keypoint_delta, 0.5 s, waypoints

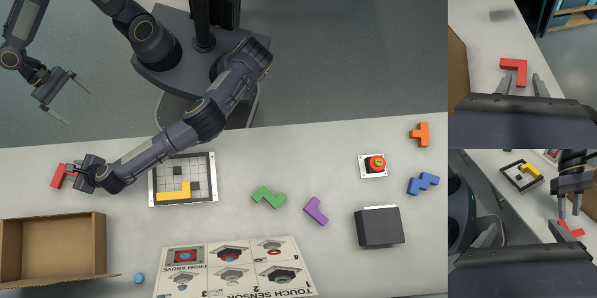R -449 1141 416, 61 67 -42, -49 -9 -86, 110. L -473 1228 232, -72 66 23, 30 0 95, 43. Base. Camera 1309, 0 97 24, 100 0 0

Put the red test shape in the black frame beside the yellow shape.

R500500500500500500500500500 L476549507501500501500500502 B500500500
